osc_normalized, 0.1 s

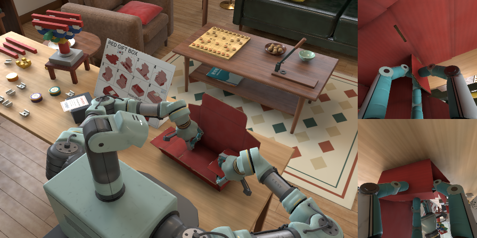R 490 -52 814, 24 49 -84, -62 74 26, 40, tips 0 -29 136, 22 15 144, -26 13 141. L 575 155 777, 34 -8 -94, 1 100 -8, 0, tips 0 10 131, 6 -5 132, -5 -5 132. Base. Camera -249 -412 1806, 59 46 -67, 62 -79 0

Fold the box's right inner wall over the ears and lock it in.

[-0.009, 0.000, -0.020, -0.038, 0.022, -0.006, 0.22, 0.000, 0.000, 0.000, 0.000, 0.000, 0.000, 0.000, 0.000, 0.000, 0.001, -0.002, 0.000, 0.000, 0.000, 0.000, 0.85, 0.000, 0.000, 0.000, 0.000, 0.000, 0.000, 0.000, 0.000, 0.000, 0.000, 0.000, 0.000]
